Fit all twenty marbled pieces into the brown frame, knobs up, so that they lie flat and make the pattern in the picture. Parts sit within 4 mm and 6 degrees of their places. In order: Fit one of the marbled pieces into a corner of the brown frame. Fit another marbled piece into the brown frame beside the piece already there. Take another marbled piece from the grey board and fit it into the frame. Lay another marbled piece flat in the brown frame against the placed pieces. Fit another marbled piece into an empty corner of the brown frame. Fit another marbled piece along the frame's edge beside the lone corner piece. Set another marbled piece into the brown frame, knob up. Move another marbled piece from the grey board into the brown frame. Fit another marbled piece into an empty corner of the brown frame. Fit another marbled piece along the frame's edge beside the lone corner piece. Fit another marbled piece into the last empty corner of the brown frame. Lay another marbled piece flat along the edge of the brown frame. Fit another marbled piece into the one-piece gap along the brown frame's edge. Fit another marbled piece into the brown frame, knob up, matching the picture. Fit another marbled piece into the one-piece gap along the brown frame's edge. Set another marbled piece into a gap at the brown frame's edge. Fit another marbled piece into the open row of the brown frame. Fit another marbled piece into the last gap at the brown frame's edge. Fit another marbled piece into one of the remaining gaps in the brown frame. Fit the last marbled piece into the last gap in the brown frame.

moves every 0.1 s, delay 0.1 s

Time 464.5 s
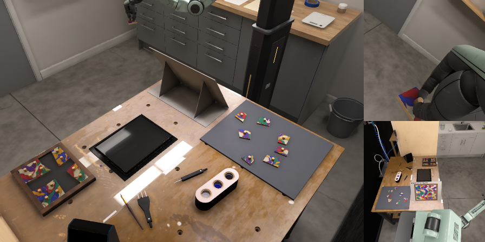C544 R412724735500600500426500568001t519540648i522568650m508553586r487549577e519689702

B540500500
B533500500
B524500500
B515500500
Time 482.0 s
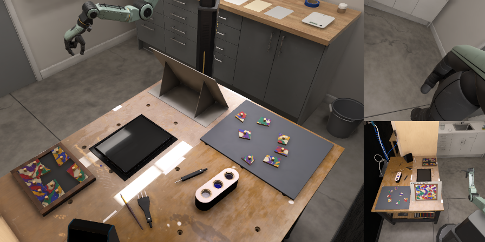C544 R352724627500600500401500490017t519531649i520581650m508553589r487549579e448690688

B442504446
B444503448
B445503451
B447503452
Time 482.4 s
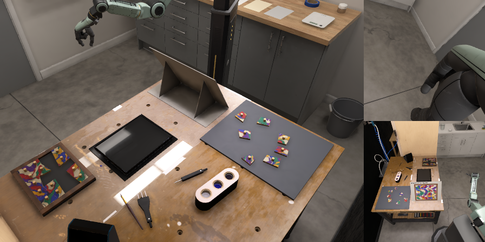C544 R361724651500600500400500508017t519531649i520581650m508553589r487549579e466690693

B449503453
R500500499 B451502456
B453502459
B456502460
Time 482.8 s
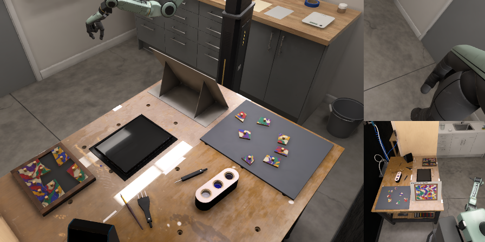C544 R373724669500600500403500523017t519531649i520581650m508553589r487549579e483690695

B458501462
B460501465
B463501466
B466501468
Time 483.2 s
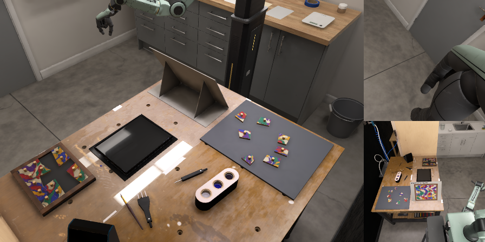C544 R384724683500600500407500536017t519531649i520581650m508553589r487549579e496690695

B469501471
B471501474
B474500477
R500500499 B477500480
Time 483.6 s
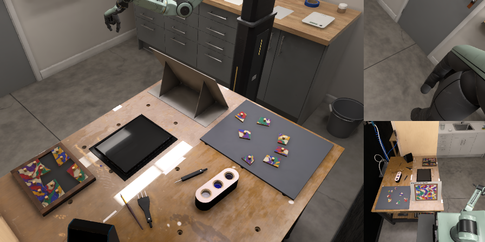C544 R394724693500600500410500544017t519531649i520581650m508553589r487549579e506690694

B479500481
B482500484
B486500486
B489500488
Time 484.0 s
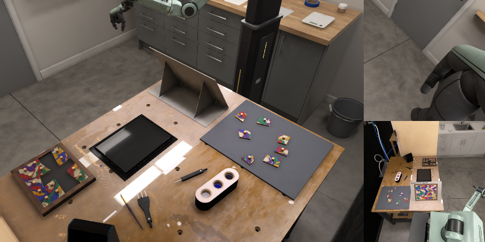C544 R400724697500600500413500549017t519531649i520581650m508553589r487549579e512690692

R499501500 B492500490
B495500493
R500500500 B497500497
B493500504
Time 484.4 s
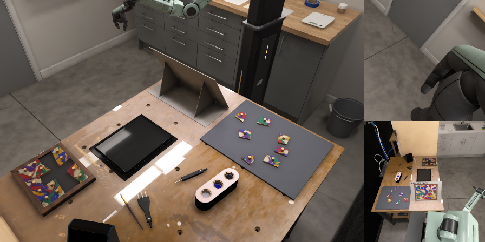C544 R403724699500600500414500551017t519531649i520581650m508553589r487549579e514690691

B482500516
B470499531
R503497494 B459498544
B452498549
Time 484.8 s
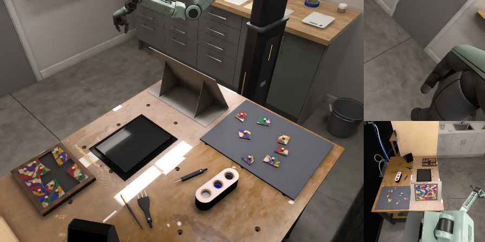C544 R408725680500600499411501546017t519531649i520581650m508553589r487549579e521690675

B450497549
B453497548
B460498540
B469498529
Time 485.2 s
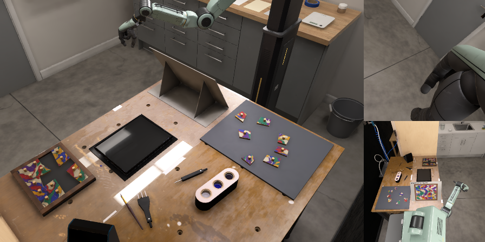C544 R425724634500600501405500532017t519531649i520581650m508553589r487549579e537690648

B481499518
R498501503
hold
hold
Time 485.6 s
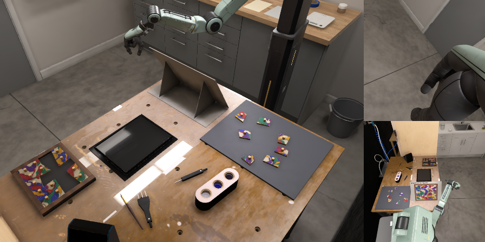C544 R432724621500600501404499528017t519531649i520581650m508553589r487549579e541690643

hold
hold
hold
hold
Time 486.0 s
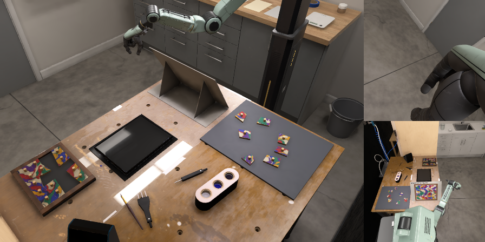C544 R432724622500600500404500528017t519531649i520581650m508553589r487549579e541690643

hold
R498497488500499500500
R497492471500498500500
R498488454500497500500
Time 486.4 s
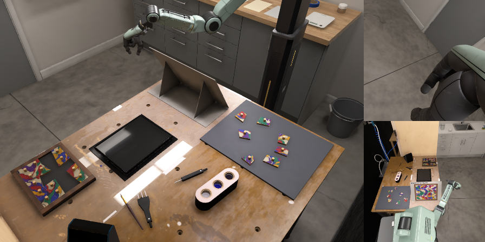C544 R431723619500600500404500527017t519531649i520581650m508553589r487549579e539688640

R501486444500496500500
R505486440500495500500
R510487441500494500500
R515488441500493501500
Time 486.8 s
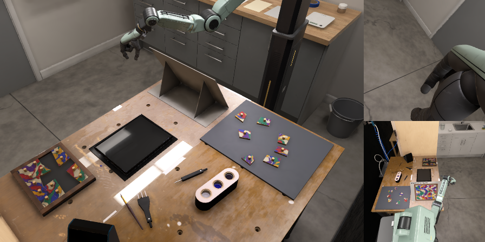C544 R432717594501600500402500520017t519531649i520581650m508553589r487549579e538679627

R519489442500493501500
R522491443499493500500
R525492444499493500500
R528492445499493500500
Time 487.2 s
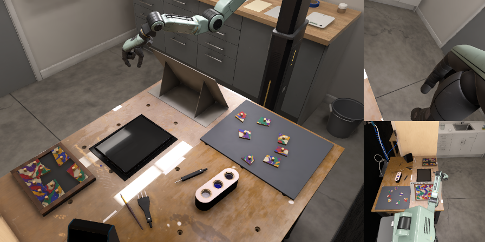C544 R441713568500600500400500510017t519531649i520581650m508553589r487549579e541675615

R531492447500493500500
R534494449500492500500
R537494450499492500500
R539495452499492500500
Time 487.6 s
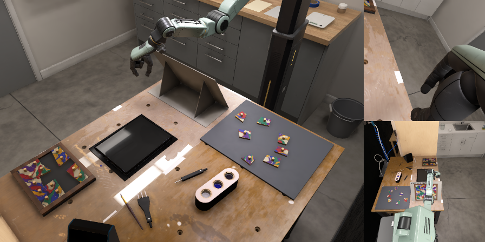C544 R455710544500600500400500498017t519531649i520581650m508553589r487549579e548672604

R541496454500492499500
R543497456500492499500
R546498458500492500500
R548500461500491500500
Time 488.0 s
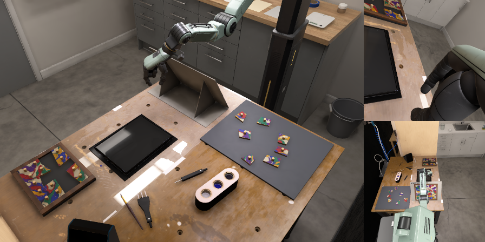C544 R474708523500600500401500486017t519531649i520581650m508553589r487549579e558672596

R549501463499491499500
R551502465499491499500
R552502467500491500500
R554504470500491500500
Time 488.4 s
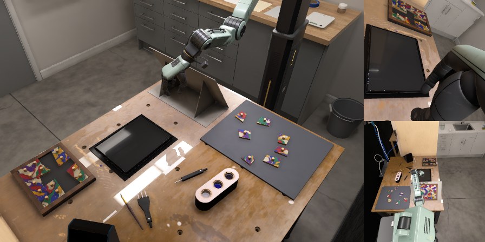C544 R497709506500600500404500472017t519531649i520581650m508553589r487549579e569674590

R556507473500491500500
R557509476500491499500
R557510479499491499500
R557513482500491499500
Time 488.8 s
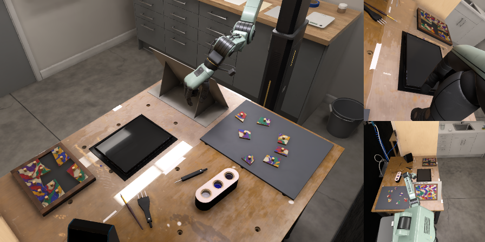C544 R522712494500600500409500459017t519531649i520581650m508553589r487549579e581679588

R558516485500490500500
R558520489500490500500
R557524493500491499500
R554528497500491499500
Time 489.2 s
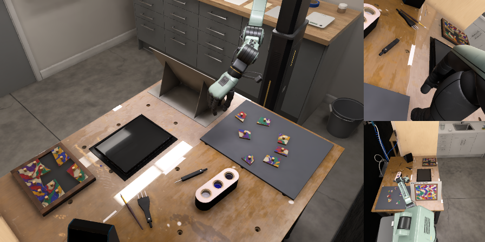C544 R548720488499600500416500446017t519531649i520581650m508553589r487549579e593686590

R551532500500491499500
R543535503500492499500
R533534504499493500500
R520530504
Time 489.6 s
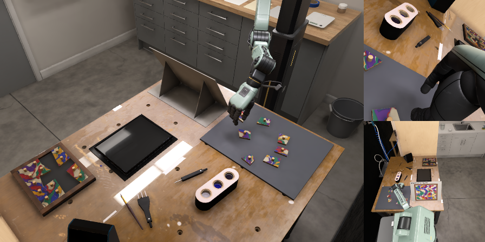C544 R569735489500600500424500435017t519531649i520581650m508553589r487549579e602695596

R509524502500498499500
R503513501
hold
R500500500
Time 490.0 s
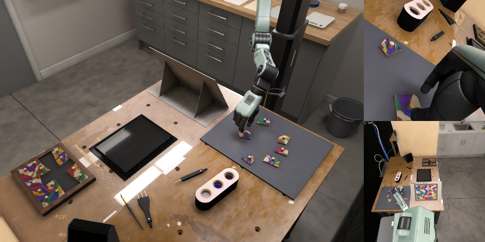C544 R573743489500600500426500433017t519531649i520581650m508553589r487549579e603696598

hold
R500501500t500502500i500497500
R500506500t500505500i500494500
R501512500i501494500
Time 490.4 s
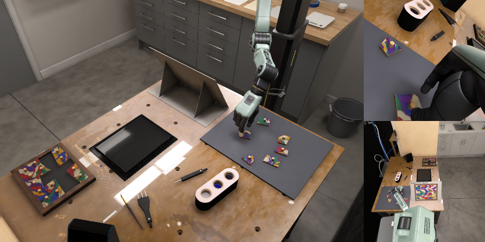C544 R573744489500600500426500433015t519532649i520580650m508553589r487549579e603696598

R501513500t500504500i501494500
R501511501t500504500i501494500
R500508501t500504500i500494500
R500505500t500504500i501494500
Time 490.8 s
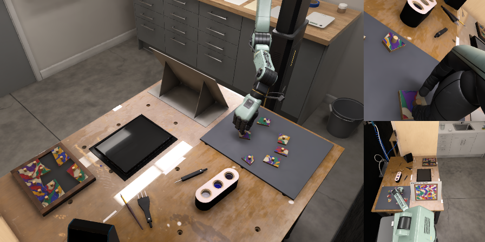C544 R574749489500600500426500433006t519537649i521572651m508553589r487549579e603697598

Rt500504500i501494500
R500500500t500504500i501494500
Rt500502500i500497499
Rt500501499m500500499r500500499
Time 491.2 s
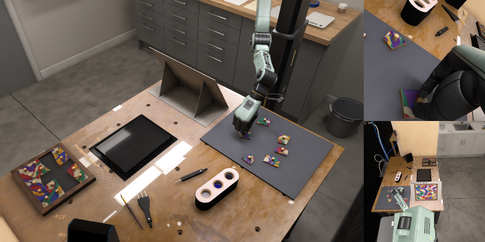C544 R573750489500600500426500433001t519540649i522568651m508553589r487549579e603697598

Rm500500498r500500498
R500499500m500500497
R500494500
R500488500
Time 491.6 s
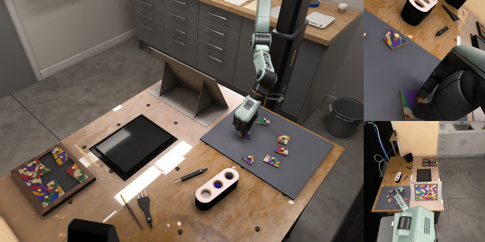C544 R573750489500600500426500433002t519539648i522567650m508553587r487549578e603697598

R500481500
R500477500
R500485500
hold
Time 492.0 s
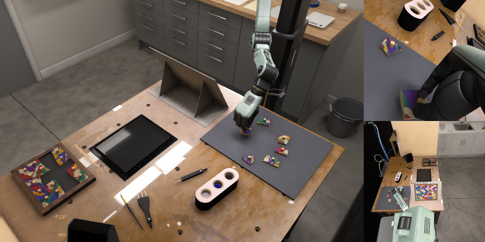C544 R573742489500600500426500433002t519539648i522567650m508553586r487549578e603696598

R500500500
hold
R500498500
R495492499
R489485497
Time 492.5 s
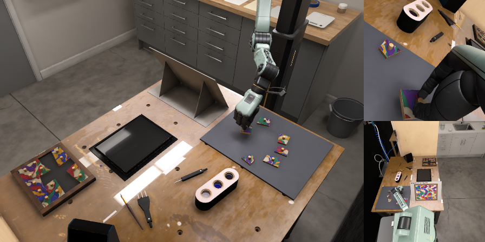C544 R573741489500600500426500433002t519539648i522567650m508553586r487549578e603696597

R480478495500499500500
R470474494500498500500
R458472495500498500500
R450471496500498500500
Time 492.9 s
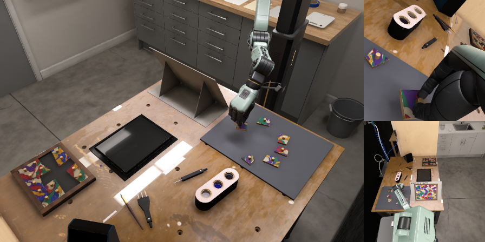C544 R562731487500600500427500432002t519539648i522567650m508553586r487549578e596690593

R445472499500498500500
R443475503500497500500
R443477507499497500500
R443479511499498500500
